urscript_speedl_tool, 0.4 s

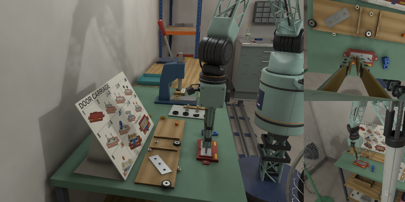R 205 467 788, 1 100 5, 20 -5 98, 13. Base. Camera 1338, 0 36 93, 100 1 0

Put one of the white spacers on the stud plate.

speedl(in_tool([-0.001, 0.002, 0.015, 0.08, 0.00, 0.00]), a=5)
rq_move(244)
set_base([0.000, 0.000, 0.000])
